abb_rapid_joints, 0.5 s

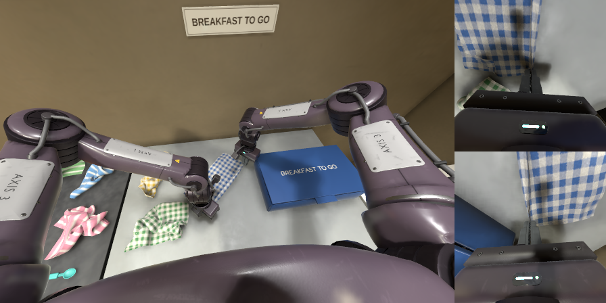R joints 93 21 -127 75 -55 11 11, 543 -160 22, 0 0 -100, 70 71 0, 2. L joints 91 15 -123 112 -59 -11 139, 331 47 22, 0 0 -100, -70 -71 0, 2. Torso joints 761. Base. Head -8 52. Camera 131 -11 664, 61 -9 -79, -14 -99 0
T_ROB_R: MoveAbsJ [92.9,21.4,-127.5,75.5,-54.8,11.1,11.3], vmax, fine, tool0;
T_ROB_R: g_MoveTo 2.0;
T_ROB_L: MoveAbsJ [90.8,15.5,-123.1,112.2,-58.9,-11.4,138.6], vmax, fine, tool0;
T_ROB_L: g_MoveTo 1.6;
Set_torso [760.6];
Set_base [0.0,0.0,0.0];
Set_head [-8.0,51.9];

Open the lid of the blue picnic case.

T_ROB_R: MoveAbsJ [93.2,22.8,-127.5,77.4,-54.7,10.3,11.5], vmax, fine, tool0;
T_ROB_R: g_MoveTo 16.0;
T_ROB_L: MoveAbsJ [90.4,14.6,-122.6,112.4,-59.4,-11.7,139.8], vmax, fine, tool0;
T_ROB_L: g_MoveTo 15.6;
Set_base [-0.1,0.0,0.0];
